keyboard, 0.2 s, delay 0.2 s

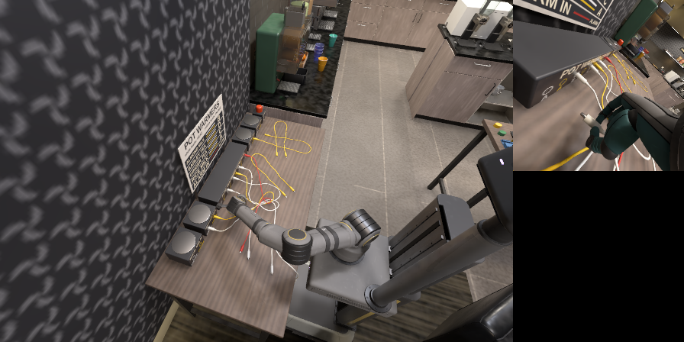R -60 988 611, -10 99 3, 31 0 95, 1, tips 15 28 91, 15 47 92, 6 38 52. Base. Camera 1850, 2 76 65, 100 -3 0

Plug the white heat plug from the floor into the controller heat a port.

> x1
